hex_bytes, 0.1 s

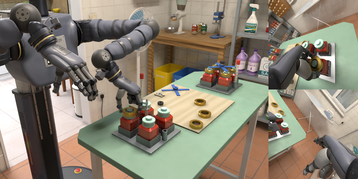R -167 270 625, 0 100 0, 96 0 -28, 96, tips 15 -12 123, 21 106 124, 4 106 125, -13 107 122, -28 104 102. L -21 446 848, 0 100 0, -99 0 12, 33, tips 15 -13 124, 15 -78 125, 6 -44 71, -10 -40 63, -21 -39 57. Base. Camera 557, 0 39 92, 100 1 0

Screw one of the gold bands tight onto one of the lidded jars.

8008008008008008000008008008008008008008008008008008008008008008008077FA8017FE7FAA16CF8800800800800800800800800800800800800800800800800800800
